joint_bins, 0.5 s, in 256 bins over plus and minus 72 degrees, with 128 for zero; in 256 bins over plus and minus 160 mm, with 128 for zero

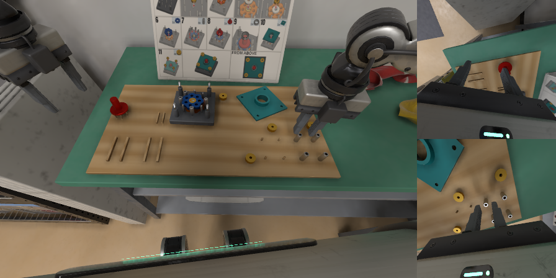R joints 95 71 -99 128 -91 85 -106, 336 -265 60, 0 1 -100, -29 -96 0, 24. L joints 103 58 -97 103 97 -93 103, 438 276 127, 0 1 -100, 85 -53 0, 67. Torso joints 380. Base. Head -6 56. Camera 111 -8 391, 56 -6 -83, -11 -99 0

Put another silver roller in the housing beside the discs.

125 127 127 127 125 125 129 56 128 128 128 128 128 128 128 154 128 128 128 128 128 128
